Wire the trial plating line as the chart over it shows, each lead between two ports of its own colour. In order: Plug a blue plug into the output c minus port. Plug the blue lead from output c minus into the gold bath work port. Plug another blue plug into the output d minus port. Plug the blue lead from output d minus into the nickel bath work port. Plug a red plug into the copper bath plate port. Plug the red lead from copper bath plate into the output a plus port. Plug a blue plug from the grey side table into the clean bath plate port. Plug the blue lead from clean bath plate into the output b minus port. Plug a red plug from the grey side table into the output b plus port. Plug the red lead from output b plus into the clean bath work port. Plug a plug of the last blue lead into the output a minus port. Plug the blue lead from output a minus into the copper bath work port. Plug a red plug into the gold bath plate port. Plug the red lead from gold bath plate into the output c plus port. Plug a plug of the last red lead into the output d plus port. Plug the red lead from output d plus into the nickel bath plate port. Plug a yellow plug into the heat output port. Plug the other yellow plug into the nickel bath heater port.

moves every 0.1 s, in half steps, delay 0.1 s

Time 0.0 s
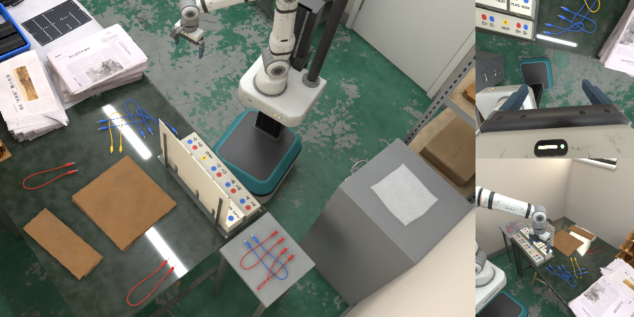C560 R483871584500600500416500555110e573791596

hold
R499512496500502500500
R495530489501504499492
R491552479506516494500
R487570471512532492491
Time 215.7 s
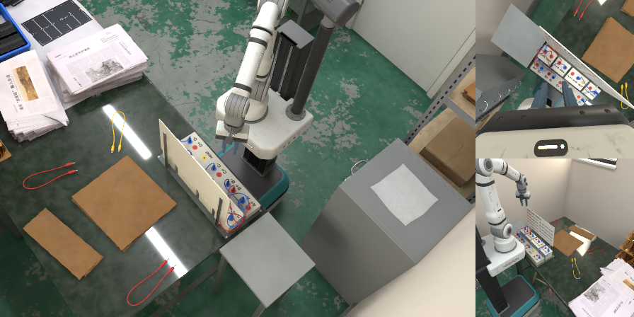C560 R526864460498598483401500512028e554769552

R499500502
hold
hold
hold
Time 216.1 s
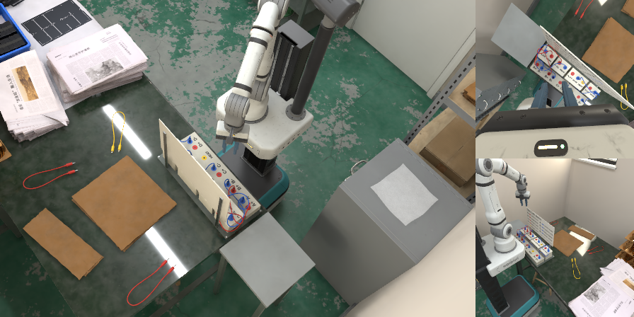C560 R526864461498598483401500512028e554769552

R485500483 B500500500
R471502461500502500500
R448510434503506499500
R435520417503510499500
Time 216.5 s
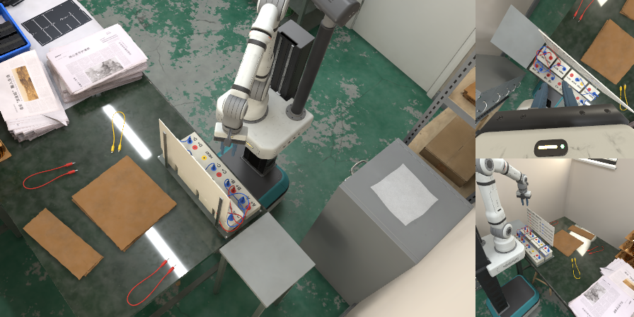C560 R522865455498598483401500512028e551769543

R430540411503514499500
R433562413503518499500
R441582424503518499500
R448594434503518499500
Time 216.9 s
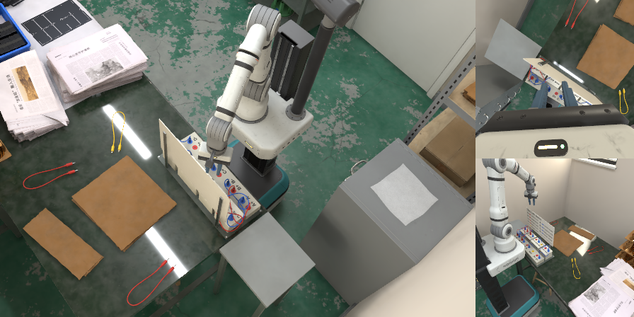C560 R508874438497599486403501523028e541772519

R452602439503518499500
R454604440503518499500
R454606440503518499500
R454606440503518499500
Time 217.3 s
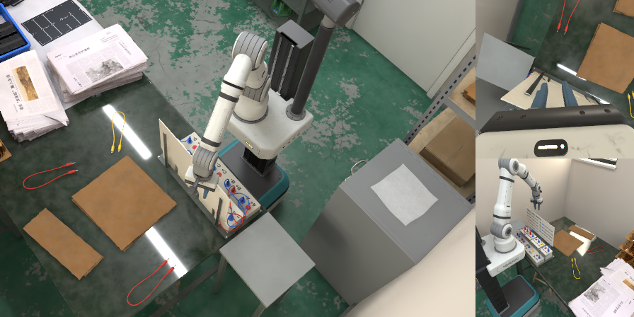C560 R499895425497599489406501535028e530783497

R454604440503518499500
R454604440503518499500
R453604441503520499500
R453606441503520499500
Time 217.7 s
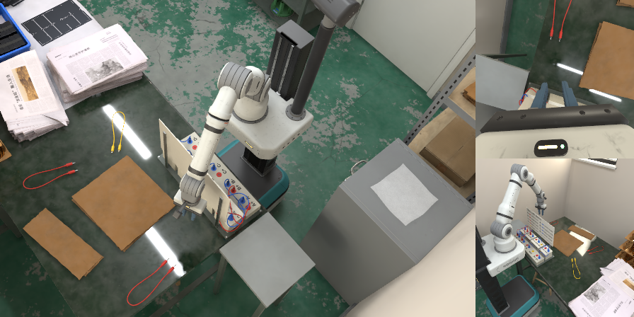C560 R489917413497600493411500546028e521799479

R454604440503518499500
R454604440501518498500
R456604441501518498500
R454606442501518498500
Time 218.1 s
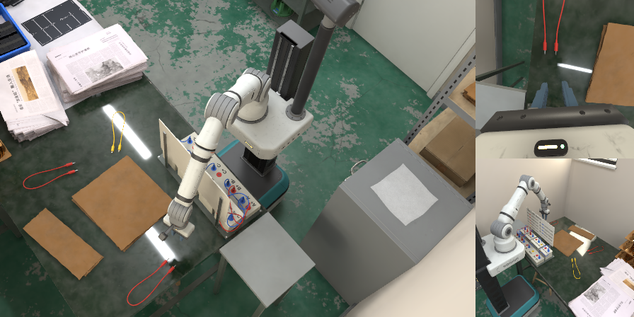C560 R480938401497600496418500558028e512821465

R458606445503514499500
R463600451500512500500
R476582467500508500500
R488558485
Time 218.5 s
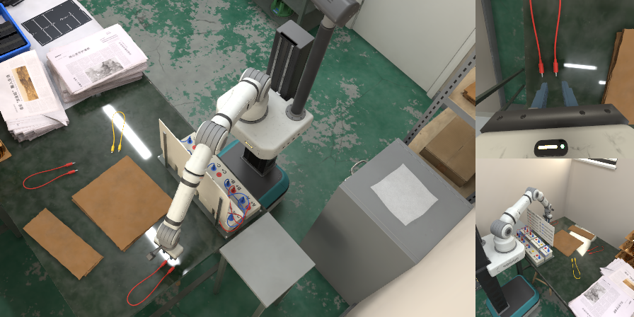C560 R472959390498600498424500565028e507845457

R496530495
hold
hold
hold
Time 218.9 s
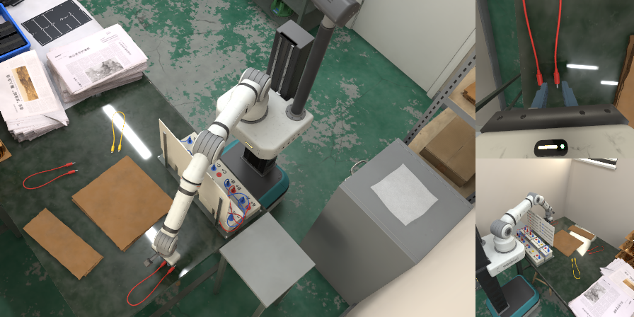C560 R471965389498600498425500566028e506849456

hold
R496512499500500500497
R491524499
R490532500
R494528498
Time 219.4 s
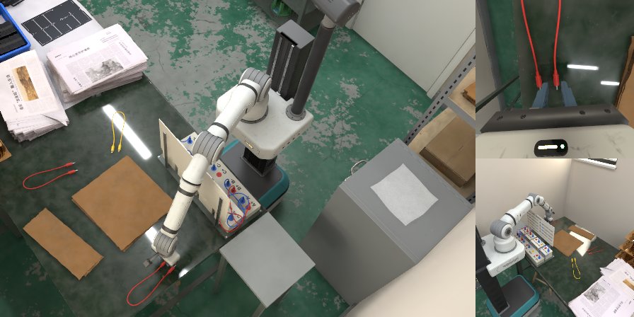C560 R470968389498600498425500566025e505853456

R497522501
R498514499497502501475
R500508500
R500502500500500500500
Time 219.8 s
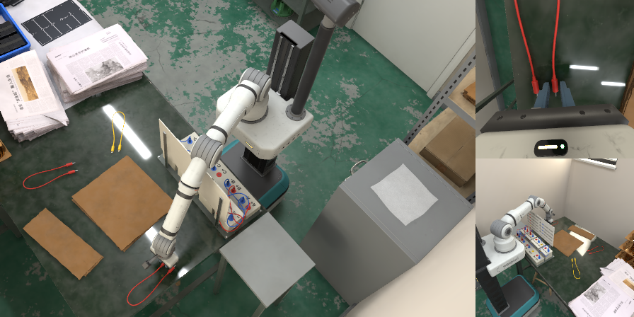C560 R469972389498600497425500566012e505856455

hold
R502498501
R510490514
R519482530500502500500
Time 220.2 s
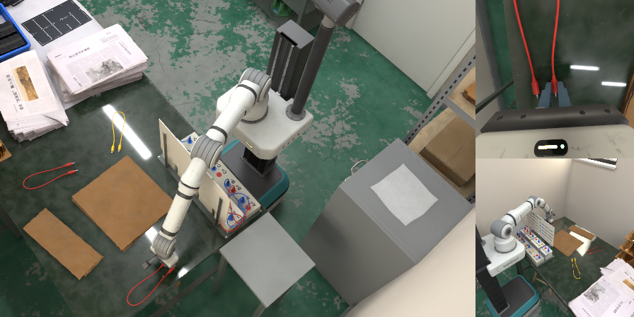C560 R469972389498600497425500566011e505854456

R529482546500504500500
R538488557500504500500
R542496562500504500500
R543498565500506500500
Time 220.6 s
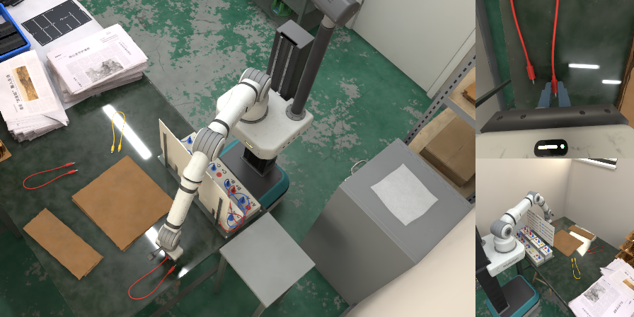C560 R476969399498600497426500568011e507841458

R540502566500506500500
R539506563501506498500
R533512551
R524516536500502500517
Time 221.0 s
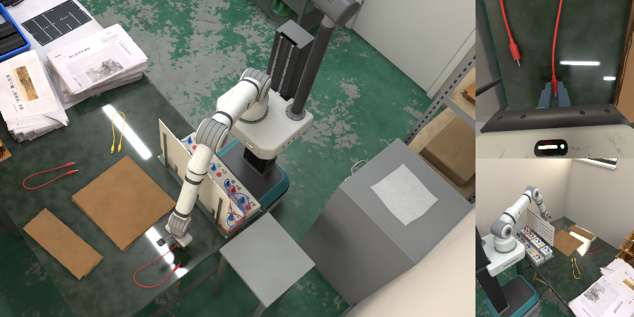C560 R484970412498600497429501571011e509833460

R512512518
R504506508
R500500500
hold
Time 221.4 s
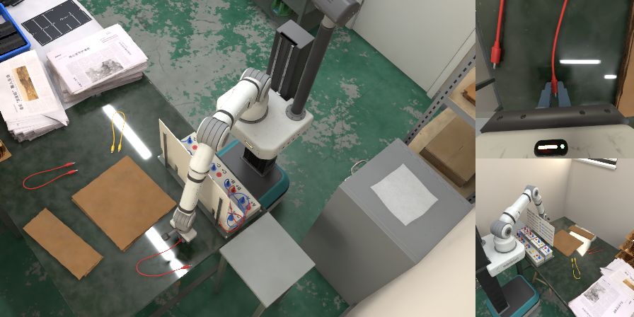C560 R486972415497600497430501571011e509833460

R500500500
hold
hold
hold
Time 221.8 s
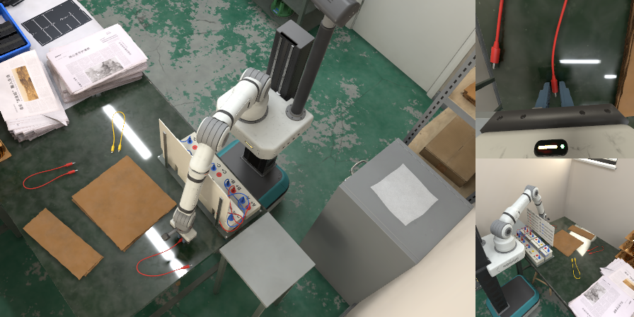C560 R486972415497600497430500571027e509833460

hold
R500498500503500499500
R500488500505500496500
R500478500508500491500
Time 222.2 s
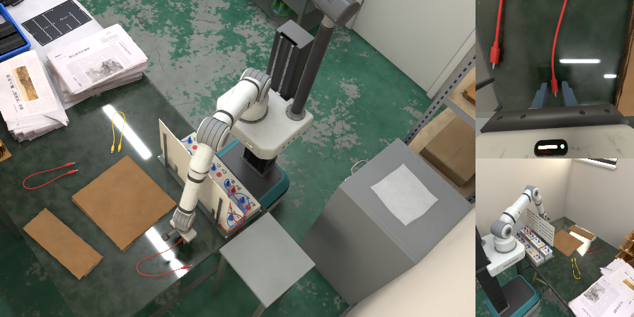C560 R486972415498600499430500571028e509833460

R499474502518500481500
R500476500529500471500
R500478500534500465500
R500480500534500465500
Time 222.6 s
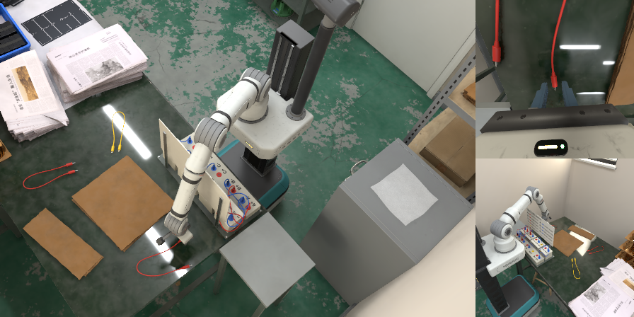C560 R486967415516598516430500571028e506838459

R499482502526500472500
R500486500518500481500
R503490499510500490500
R502496501
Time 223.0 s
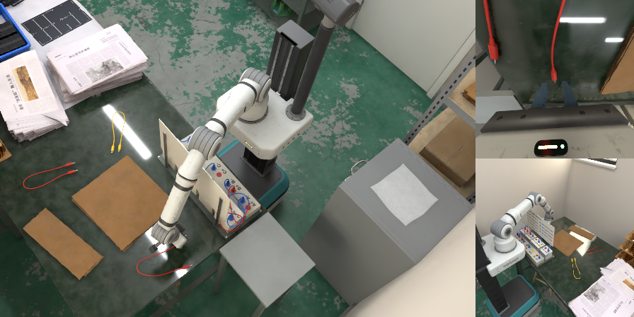C560 R486964415530591529430500571028e503847458

hold
hold
R498516499500500500495
R498530499503498499500
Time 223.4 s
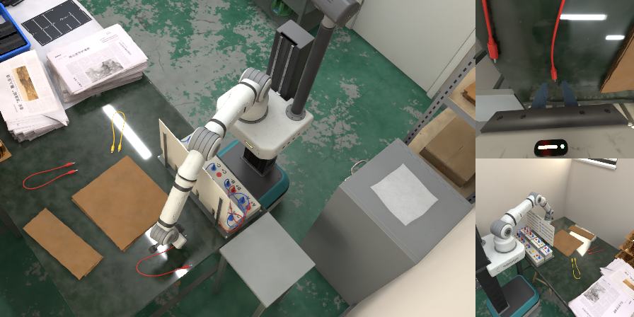C560 R486964415530591529430500571025e503849458

R498538499
R499534497
R500526500
R500518500
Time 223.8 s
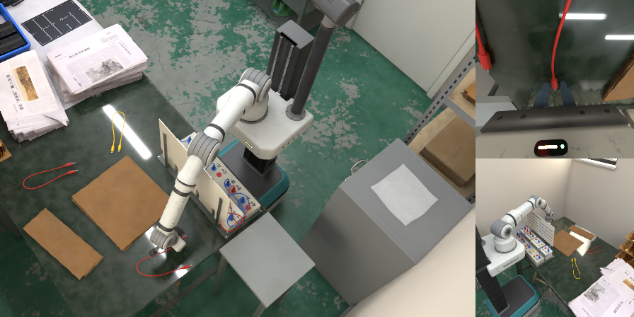C560 R486971415530590531429500571023e502856457

R500510500
hold
hold
R500500500500500500477
hold
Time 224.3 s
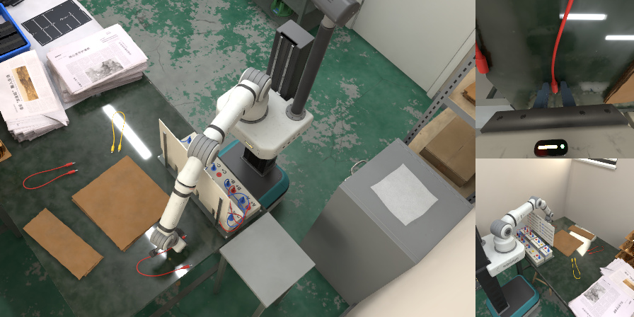C560 R485972415530590531429500571023e502857457

hold
hold
hold
hold
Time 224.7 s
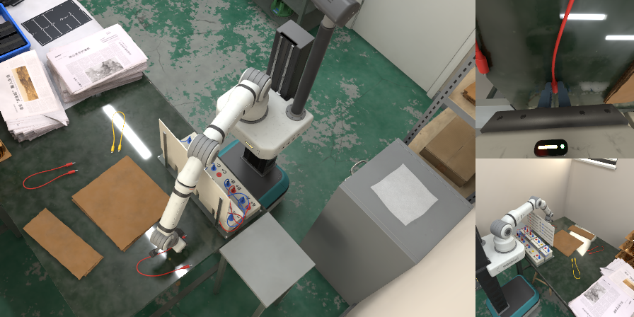C560 R485972415530590531429500571011e502857457

hold
R500494500
R500484500
R500472500
R502464501
